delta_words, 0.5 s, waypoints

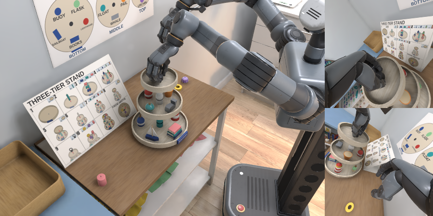R 39 667 1165, 0 100 0, -88 0 -47, 42, tips 17 18 124, 26 76 125, 6 76 125, -13 40 67. L -16 676 921, 0 100 0, 82 0 58, 27, tips 17 -24 123, 25 -66 124, 6 -71 125, -14 -62 121. Base. Camera 970, 0 68 74, 100 0 0

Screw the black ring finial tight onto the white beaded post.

R near 1 tipaway 0 open 1t500500500i500500500m500501500r500500500 L right 4 near 2 cw 66 close 21t501480495i499510498m500507498r500500500 B500500500
